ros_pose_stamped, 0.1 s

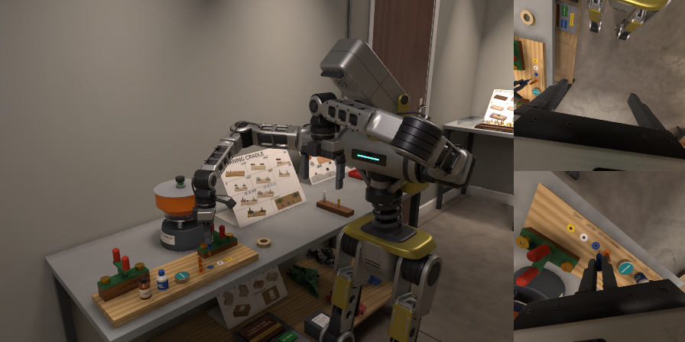R 447 -372 143, 0 0 -100, 64 77 0, 11. L 277 -37 391, 0 0 -100, 0 100 0, 110. Base. Camera 1115 660 773, -62 -72 -31, -75 66 -3
right_pose: {position: {x: 0.4474, y: -0.3715, z: 0.1428}, orientation: {x: 0.343, y: 0.939, z: -0.001, w: 0.003}}
right_gripper: {position: 0.0105}
left_pose: {position: {x: 0.2773, y: -0.0374, z: 0.3910}, orientation: {x: 0.001, y: -1.000, z: 0.001, w: 0.001}}
left_gripper: {position: 0.1100}
base: {forward: 0.0000, left: 0.0000, turn_left: 0.000}

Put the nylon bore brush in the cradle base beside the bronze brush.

right_pose: {position: {x: 0.4466, y: -0.3716, z: 0.1433}, orientation: {x: 0.343, y: 0.939, z: -0.001, w: 0.004}}
right_gripper: {position: 0.0000}
left_pose: {position: {x: 0.2763, y: -0.0374, z: 0.3913}, orientation: {x: 0.001, y: -1.000, z: 0.001, w: 0.000}}
base: {forward: 0.0062, left: 0.0000, turn_left: 0.000}
